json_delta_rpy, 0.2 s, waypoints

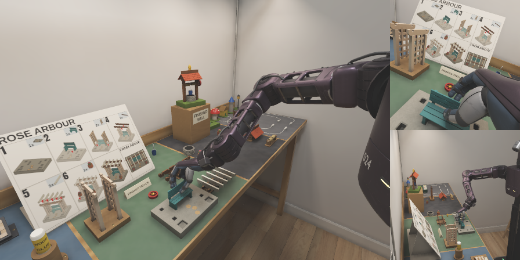R 521 -133 71, 26 37 -89, 93 -34 13, 19, tips 13 23 104, 20 56 105, 5 55 106, -8 34 54, -18 32 49. Base. Camera 281 322 471, 34 -86 -38, -94 -35 -3

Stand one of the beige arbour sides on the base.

{"arm": {"position": {"x": 18.7, "y": 7.0, "z": 50.0}, "grip": 0.29, "thumb": {"thumb_x": 0.0, "thumb_y": -2.2, "thumb_z": 0.0}, "index": {"index_x": 0.0, "index_y": 2.0, "index_z": 0.0}, "middle": {"middle_x": 0.8, "middle_y": 2.0, "middle_z": 0.0}, "ring": {"ring_x": 0.0, "ring_y": 0.0, "ring_z": 0.2}, "little": {"little_x": 0.2, "little_y": 0.0, "little_z": 0.1}}, "base": {"forward": 0.0, "left": 0.1, "turn_left": 0.0}}
